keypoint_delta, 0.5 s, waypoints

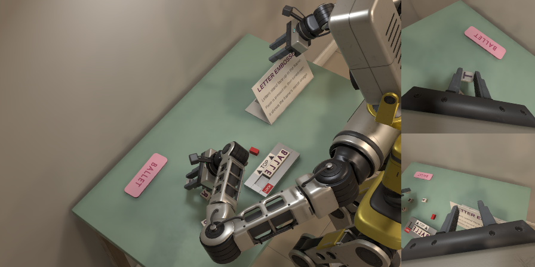R 116 1222 1206, -70 71 7, 10 0 99, 44. L -159 1381 849, -68 73 9, 13 0 99, 27. Base. Camera 1445, -7 80 59, 100 9 0

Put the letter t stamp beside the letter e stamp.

R500500500501501499501500499 L545500451575500580525500616 B499500500
